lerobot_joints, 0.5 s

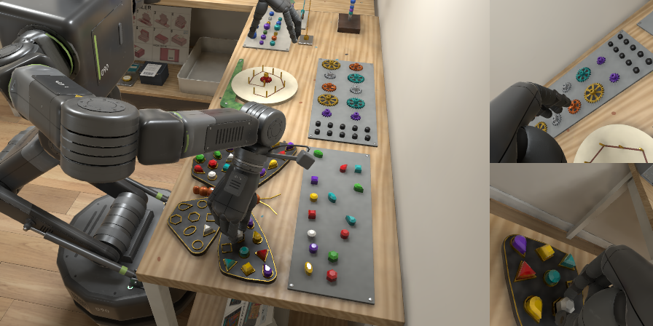R joints 113 39 -121 99 -91 103 -16, 472 -304 810, 0 0 -100, -32 -95 0, 5, tips 15 33 125, 15 62 126, 7 44 67, -10 41 59, -21 40 54. L joints 85 60 -53 130 66 -98 60, 449 231 961, 0 0 -100, -100 0 0, 96, tips 15 12 123, 21 -106 124, 4 -106 125, -13 -107 122, -28 -104 102. Torso joints 191. Base. Camera 583 -776 1467, -15 71 -69, 98 20 0
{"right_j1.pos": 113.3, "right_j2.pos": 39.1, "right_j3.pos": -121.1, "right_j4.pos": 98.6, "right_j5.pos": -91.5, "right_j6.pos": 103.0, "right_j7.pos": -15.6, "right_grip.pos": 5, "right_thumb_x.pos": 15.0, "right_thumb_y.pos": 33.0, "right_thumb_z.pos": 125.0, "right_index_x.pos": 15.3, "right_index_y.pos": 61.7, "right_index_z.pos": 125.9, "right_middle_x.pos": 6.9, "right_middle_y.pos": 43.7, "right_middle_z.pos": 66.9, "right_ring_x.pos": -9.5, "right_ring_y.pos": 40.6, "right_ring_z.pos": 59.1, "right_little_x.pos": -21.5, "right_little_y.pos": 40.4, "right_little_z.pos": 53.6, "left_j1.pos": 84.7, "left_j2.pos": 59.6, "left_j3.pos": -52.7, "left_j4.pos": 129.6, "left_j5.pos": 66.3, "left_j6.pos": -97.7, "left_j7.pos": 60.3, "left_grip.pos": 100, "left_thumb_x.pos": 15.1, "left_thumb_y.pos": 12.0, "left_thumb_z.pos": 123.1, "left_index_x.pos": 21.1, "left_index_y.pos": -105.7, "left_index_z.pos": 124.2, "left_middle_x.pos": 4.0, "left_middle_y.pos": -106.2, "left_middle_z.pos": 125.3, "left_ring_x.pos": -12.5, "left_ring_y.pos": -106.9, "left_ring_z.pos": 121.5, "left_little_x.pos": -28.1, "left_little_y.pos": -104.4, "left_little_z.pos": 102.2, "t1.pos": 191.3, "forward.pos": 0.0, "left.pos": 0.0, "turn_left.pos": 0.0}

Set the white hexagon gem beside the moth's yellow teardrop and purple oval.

{"right_j1.pos": 112.8, "right_j2.pos": 38.9, "right_j3.pos": -121.2, "right_j4.pos": 98.4, "right_j5.pos": -91.7, "right_j6.pos": 102.6, "right_j7.pos": -15.3, "right_grip.pos": 8, "right_thumb_x.pos": 15.2, "right_thumb_y.pos": 30.3, "right_thumb_z.pos": 125.2, "right_index_x.pos": 15.2, "right_index_y.pos": 64.1, "right_index_z.pos": 126.2, "right_middle_x.pos": 6.7, "right_middle_y.pos": 43.6, "right_middle_z.pos": 67.6, "right_ring_x.pos": -9.6, "right_ring_y.pos": 40.7, "right_ring_z.pos": 59.0, "right_little_x.pos": -21.2, "right_little_y.pos": 40.5, "right_little_z.pos": 53.5, "left_j1.pos": 84.7, "left_j2.pos": 59.6, "left_j3.pos": -52.7, "left_j4.pos": 129.6, "left_j5.pos": 66.3, "left_j6.pos": -97.7, "left_j7.pos": 60.3, "left_grip.pos": 100, "left_thumb_x.pos": 15.1, "left_thumb_y.pos": 12.0, "left_thumb_z.pos": 123.1, "left_index_x.pos": 21.1, "left_index_y.pos": -105.7, "left_index_z.pos": 124.2, "left_middle_x.pos": 4.0, "left_middle_y.pos": -106.2, "left_middle_z.pos": 125.3, "left_ring_x.pos": -12.5, "left_ring_y.pos": -106.9, "left_ring_z.pos": 121.5, "left_little_x.pos": -28.1, "left_little_y.pos": -104.4, "left_little_z.pos": 102.2, "t1.pos": 191.3, "forward.pos": 0.0, "left.pos": -0.1, "turn_left.pos": 0.0}
